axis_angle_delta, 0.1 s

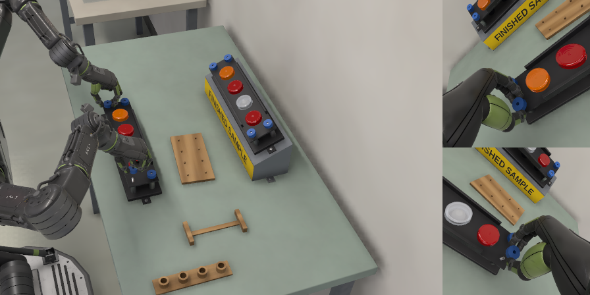R 416 -165 107, 0 -1 -100, 100 5 0, 18, tips 15 31 123, 24 64 125, 6 63 124, -10 42 56, -22 42 51. L 414 167 73, 0 -1 -100, -100 5 0, 17, tips 14 -31 124, 24 -64 125, 6 -63 125, -10 -43 56, -22 -42 51. Base. Camera 211 -1257 1261, 28 66 -70, 94 -35 5

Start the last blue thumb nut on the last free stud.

right position: -0.1 0.0 -0.3; gripper: 0.3; thumb: 0.1 1.0 -0.3; index: -0.1 -0.7 -0.2; middle: 0.0 -0.4 -0.2; ring: 0.0 -0.1 0.1; little: 0.0 0.0 0.0
left position: 0.0 0.0 -0.1; rotation: 0.70 0.69 0.17 0.1; gripper: 0.3; thumb: 0.1 -1.2 -0.3; index: -0.1 0.6 -0.2; middle: 0.0 0.5 -0.2; ring: 0.0 0.0 0.0; little: 0.0 0.0 0.0
base: 0.0 0.0 0.0
